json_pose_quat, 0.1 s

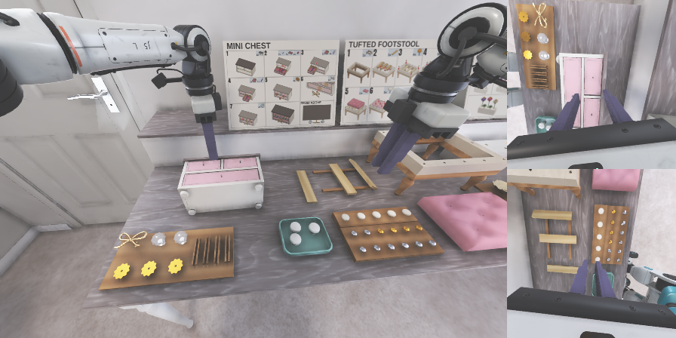R 472 -318 213, 0 0 -100, -100 0 0, 17. L 576 128 187, -2 0 -100, 95 30 -2, 58. Base. Head 0 42. Camera 154 0 488, 74 0 -67, 0 -100 0
{"right": {"position": [0.472, -0.318, 0.213], "rotation": [0.002, -0.706, 0.708, -0.002], "gripper": 0.017}, "left": {"position": [0.576, 0.128, 0.187], "rotation": [0.006, -0.593, -0.805, 0.007], "gripper": 0.058}, "base": [0.000, 0.000, 0.000], "head": [0.002, 0.734]}

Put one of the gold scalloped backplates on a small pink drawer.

{"right": {"position": [0.472, -0.319, 0.212], "rotation": [0.002, -0.706, 0.709, -0.002]}, "left": {"position": [0.576, 0.127, 0.188]}, "base": [0.000, 0.000, 0.075]}
